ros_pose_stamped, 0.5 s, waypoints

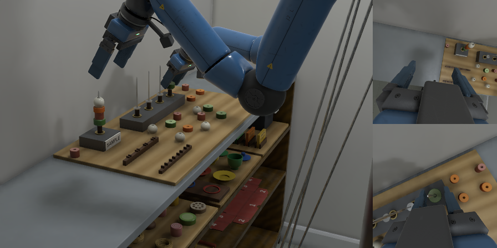R 557 -482 94, 51 -26 -82, -46 -89 0, 46. L 549 118 308, 49 -10 -87, -21 -98 0, 94. Base. Camera 108 1289 651, 20 -91 -36, -97 -22 2
right_pose: {position: {x: 0.5568, y: -0.4818, z: 0.0937}, orientation: {x: 0.927, y: -0.223, z: 0.294, w: 0.072}}
right_gripper: {position: 0.0455}
left_pose: {position: {x: 0.5493, y: 0.1175, z: 0.3080}, orientation: {x: 0.961, y: -0.101, z: 0.258, w: 0.025}}
left_gripper: {position: 0.0940}
base: {forward: 0.0000, left: 0.0000, turn_left: 0.000}

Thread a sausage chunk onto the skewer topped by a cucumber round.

right_pose: {position: {x: 0.5250, y: -0.4689, z: 0.0994}, orientation: {x: 0.927, y: -0.223, z: 0.294, w: 0.072}}
left_pose: {position: {x: 0.5492, y: 0.1176, z: 0.3078}, orientation: {x: 0.961, y: -0.101, z: 0.258, w: 0.025}}
